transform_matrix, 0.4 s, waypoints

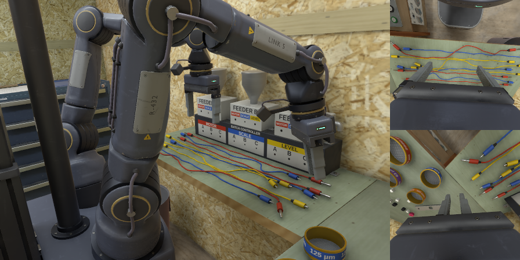R 394 -393 909, 9 -18 -98, 61 79 -9, 21. L 376 -35 971, 0 0 -100, 0 100 0, 110. Base. Camera -126 -678 1180, 56 77 -30, 80 -60 -5
right matrix: -0.790 0.607 0.087 0.394 0.588 0.790 -0.176 -0.393 -0.176 -0.087 -0.981 0.909; gripper: 0.021
left matrix: -1.000 0.000 -0.002 0.376 0.000 1.000 0.002 -0.035 0.002 0.002 -1.000 0.971; gripper: 0.110
base: 0.000 0.000 0.000

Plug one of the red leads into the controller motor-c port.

right matrix: -0.428 0.901 0.072 0.467 0.848 0.428 -0.312 -0.368 -0.312 -0.072 -0.947 0.886
left matrix: -1.000 0.000 -0.001 0.376 0.000 1.000 0.001 -0.035 0.001 0.001 -1.000 0.971
